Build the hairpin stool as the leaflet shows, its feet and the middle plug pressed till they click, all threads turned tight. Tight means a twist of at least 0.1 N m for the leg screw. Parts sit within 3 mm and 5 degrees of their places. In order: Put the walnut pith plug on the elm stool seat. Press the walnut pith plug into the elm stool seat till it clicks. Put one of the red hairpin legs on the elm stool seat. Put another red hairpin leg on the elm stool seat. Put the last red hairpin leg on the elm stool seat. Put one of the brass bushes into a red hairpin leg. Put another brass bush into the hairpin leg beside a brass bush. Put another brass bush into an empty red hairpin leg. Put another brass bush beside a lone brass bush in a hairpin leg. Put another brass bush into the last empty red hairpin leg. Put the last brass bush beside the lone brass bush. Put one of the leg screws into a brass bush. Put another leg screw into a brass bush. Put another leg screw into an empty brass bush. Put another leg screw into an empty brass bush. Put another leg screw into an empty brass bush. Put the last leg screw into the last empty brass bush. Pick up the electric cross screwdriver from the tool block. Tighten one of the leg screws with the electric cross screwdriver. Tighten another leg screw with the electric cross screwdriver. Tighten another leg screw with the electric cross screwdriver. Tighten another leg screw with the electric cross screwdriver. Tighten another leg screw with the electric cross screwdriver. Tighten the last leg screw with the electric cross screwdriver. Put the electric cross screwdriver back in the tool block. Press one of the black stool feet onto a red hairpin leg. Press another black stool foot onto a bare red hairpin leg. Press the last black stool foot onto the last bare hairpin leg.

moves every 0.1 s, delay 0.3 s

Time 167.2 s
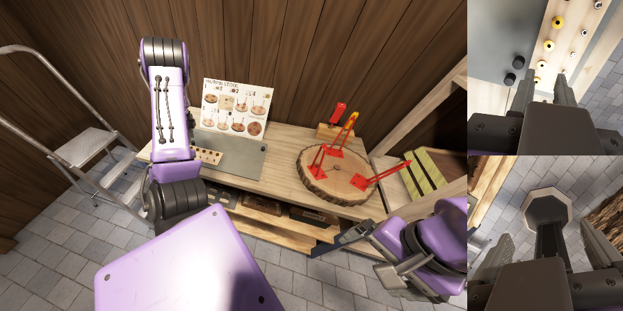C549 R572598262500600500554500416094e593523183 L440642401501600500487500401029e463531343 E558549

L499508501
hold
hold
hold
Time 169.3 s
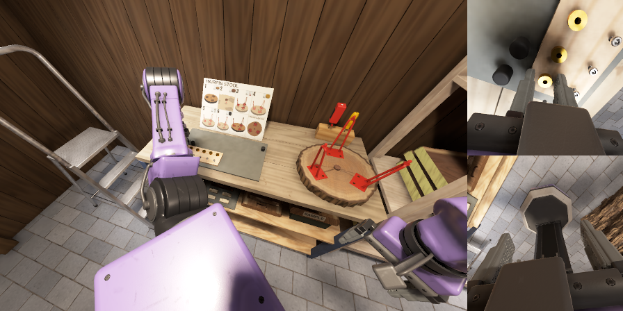C549 R572598262500600500554500416094e593523182 L430659405501600499494500400029e455546350 E558549

L499500500
hold
L500500500
hold
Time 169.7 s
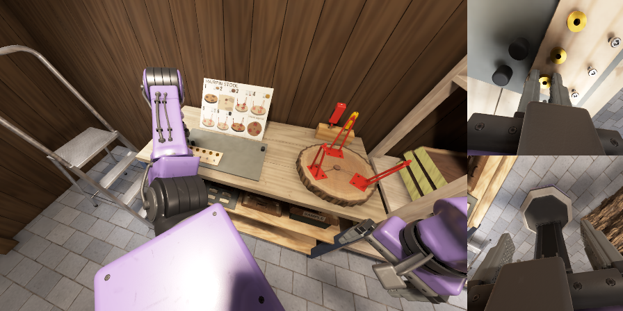C549 R572598262500600500554500416094e593524183 L430659405500600500494500400017e455546350 E558549

hold
L504485499500502500500
L510470497500505500500
L528462491500512500500
L546464483499520501500
L562471478499527501500
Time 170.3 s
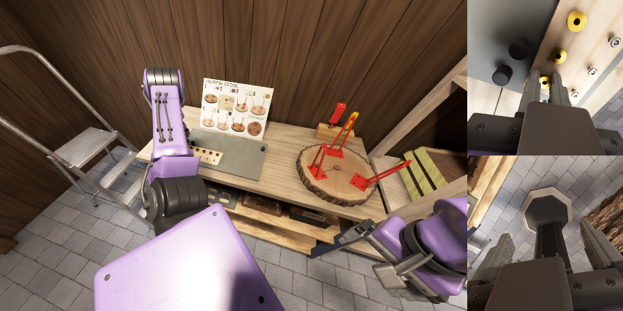C549 R572598262500600500554500416094e593523182 L431657404500600500493500400017e457542348 E558549

L570478477498531501500e535467480
L569486478498531501500e533475482
L562491479498529501500e529481485
L550496483498523500500e521488489
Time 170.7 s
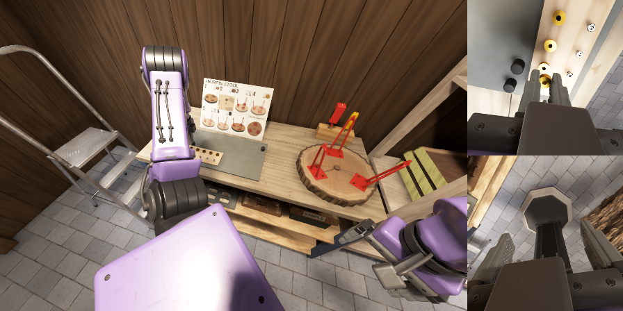C549 R572598262500600500554500416094e593524183 L447645400499600500468499405017e467529342 E558549

L537499487499517500500
L522501492
L510501497500504500500
hold
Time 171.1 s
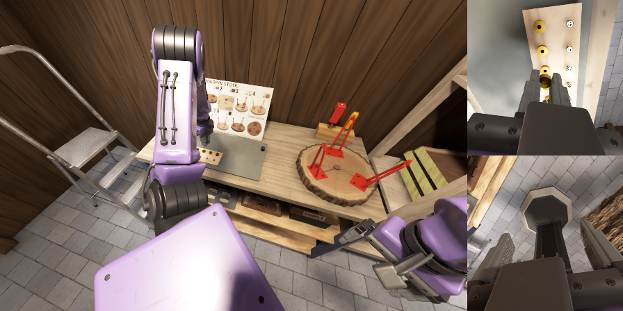C549 R572598262500600500554500416094e592523183 L466641393497600499442497419017e474524338 E558549

hold
hold
B500500499
B502500492
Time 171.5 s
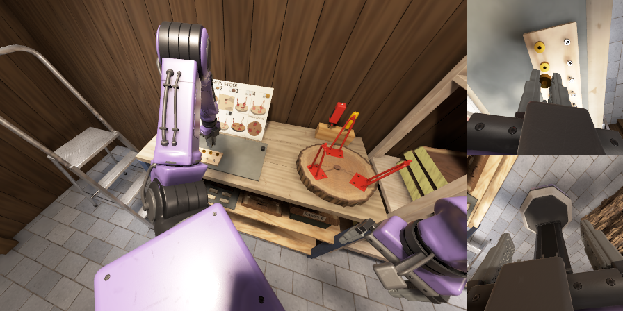C549 R572598262500600500554500416094e592523183 L472641392497600498435497424017e477523337 E558549

B507500479
B512500463
L503500500 B517499449
R504501499 L504499500 B521499438
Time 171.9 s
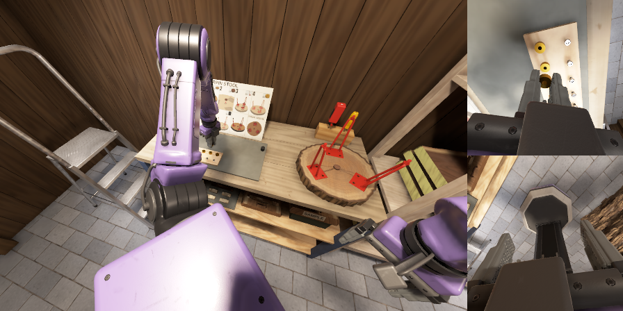C549 R572598262500600500554500416094e593523183 L472642392497600498435497424017e477523338 E558549

L504499500500501500500 B524499431
B525498427
B525498425
L500499499500500500500 B524498429
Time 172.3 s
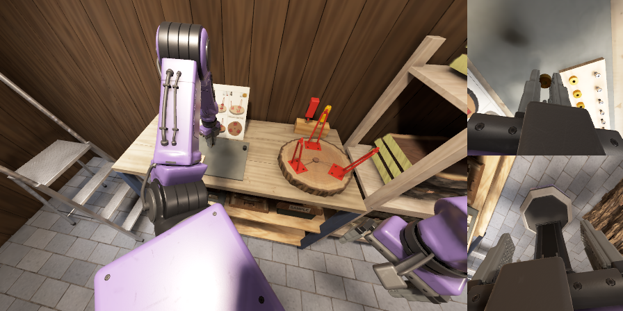C549 R572598262500600500554500416094e593523182 L472642391497600498435497424017e477523337 E558549

B522499436
B519499444
B515499455
L498500499 B511499469
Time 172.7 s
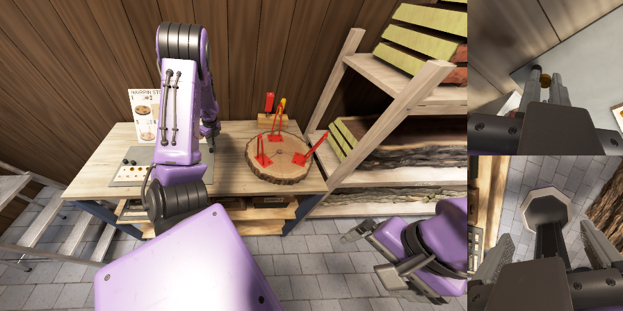C549 R572598261500600500554500416094e592523181 L472641392497600498434497425017e480523338 E558549

L497500499 B506500485
R498499501 L496500499 B507500500
R497499501 B516500511
B532500520
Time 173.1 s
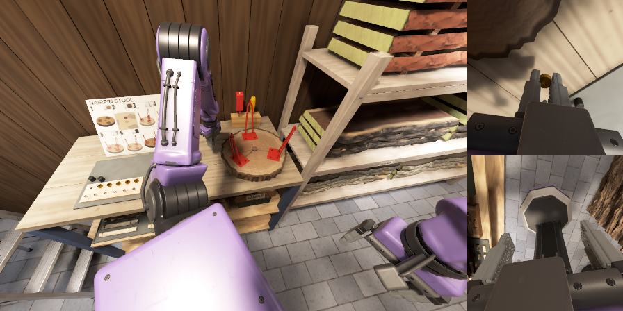C549 R572598261500600500554500416094e592523182 L472641392497600498435497424017e477523338 E558549

B546501528
L505502503499499501500 B555501534
L503502503 B559502536
B558502534
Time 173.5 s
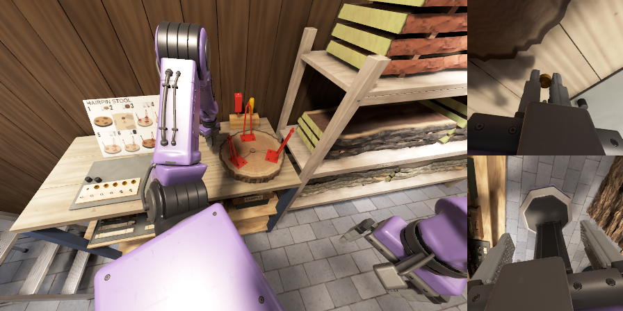C549 R573597262501600500554500416094e595524184 L473641392498600499434498425017e479523339 E558549

B552501531
B541501523
B527500516
L500498498 B512500508
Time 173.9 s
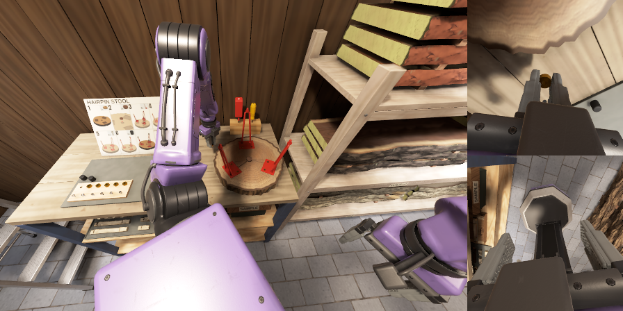C549 R572598262500600500554500416094e594523184 L471642391497600498435496424017e477523338 E558549

B502500508
B499500519
L496499498 B499500535
B500500550
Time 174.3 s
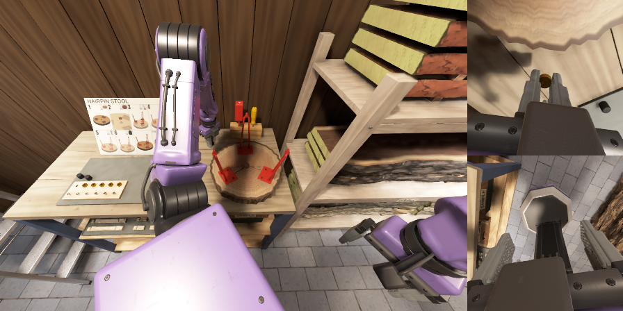C549 R571598261500600499554500416094e591523182 L471642391497600497435496424017e475523337 E558549

R501501503 B500500561
R500501502 L499501501 B500500568
B500500573
R498499499 B500500575
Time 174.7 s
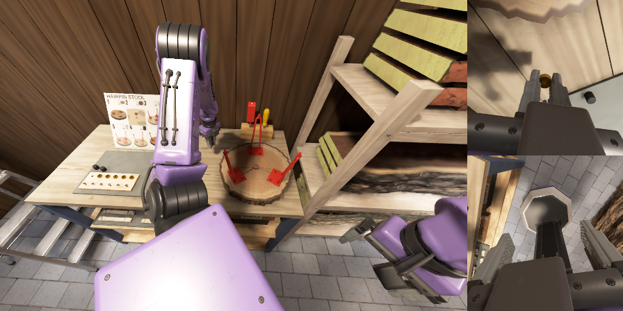C549 R572598262500600500554500416094e593523185 L471641391497600498435497424017e474523337 E558549

L499499499 B500500573
B500500568
B500500559
B500500548
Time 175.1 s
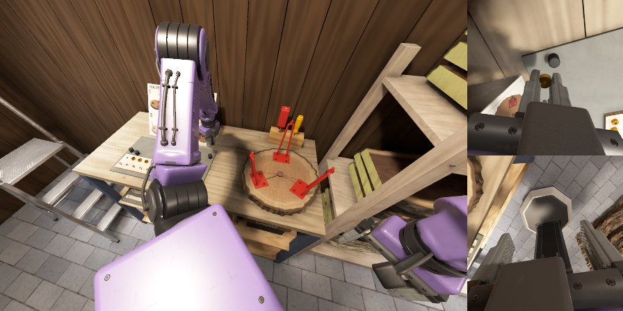C549 R572598262500600500554500416094e594523186 L471642391497600498435497424017e474523337 E558549

L501499500 B500500534
B500500520
R501500498 L502499500
L503499499
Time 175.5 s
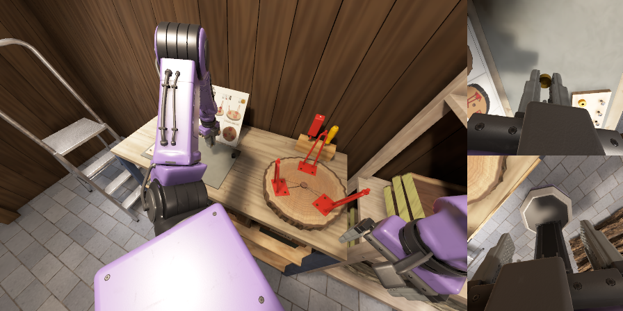C549 R572598262500600500554500416094e593523183 L471642391497600498435497424017e476523337 E558549

hold
L501500499
R500500500
hold
